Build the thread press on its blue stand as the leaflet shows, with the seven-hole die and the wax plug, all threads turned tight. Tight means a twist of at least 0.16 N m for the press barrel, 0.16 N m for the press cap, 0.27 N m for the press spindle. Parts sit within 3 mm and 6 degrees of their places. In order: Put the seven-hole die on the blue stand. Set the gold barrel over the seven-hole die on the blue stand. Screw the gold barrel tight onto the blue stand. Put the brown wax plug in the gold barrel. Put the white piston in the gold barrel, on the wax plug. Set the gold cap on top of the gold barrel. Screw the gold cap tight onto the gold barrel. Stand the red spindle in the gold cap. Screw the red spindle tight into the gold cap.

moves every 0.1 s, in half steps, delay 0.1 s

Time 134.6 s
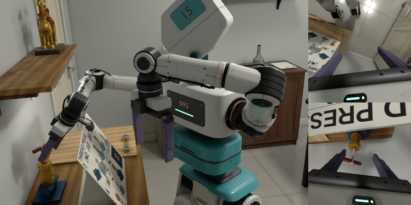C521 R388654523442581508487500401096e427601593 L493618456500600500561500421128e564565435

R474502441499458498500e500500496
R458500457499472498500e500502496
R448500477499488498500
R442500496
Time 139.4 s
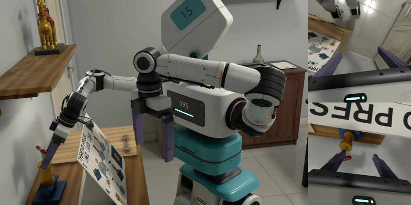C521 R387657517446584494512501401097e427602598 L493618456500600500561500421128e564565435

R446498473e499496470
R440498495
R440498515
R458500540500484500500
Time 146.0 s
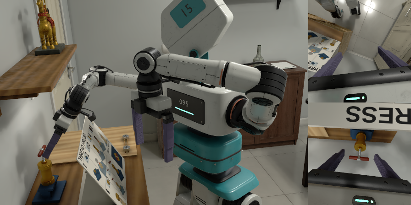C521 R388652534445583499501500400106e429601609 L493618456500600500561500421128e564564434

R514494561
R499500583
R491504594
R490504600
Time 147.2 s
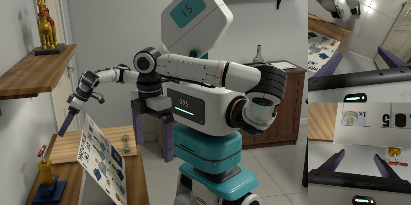C521 R389652577445583499501500400106e451610647 L493618456500600500561500421128e564564435

hold
hold
hold
hold
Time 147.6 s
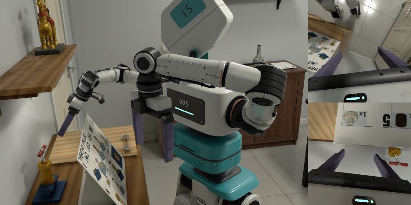C521 R389652577445583500501500400106e451610647 L493618456500600500561500421128e564564435

hold
hold
hold
hold
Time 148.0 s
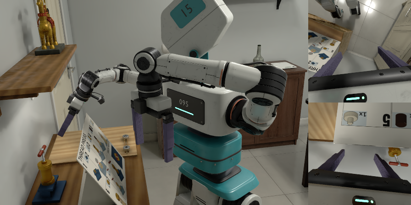C521 R389652577445583500501500400106e451610647 L493618456500600500561500421128e564564435

hold
hold
hold
hold
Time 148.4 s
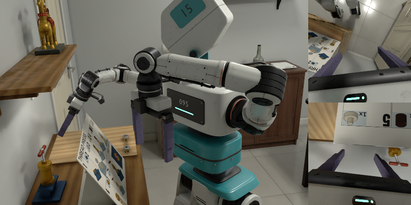C521 R389652577445583500501500400106e451610647 L493618456500600500561500421128e564564435

done
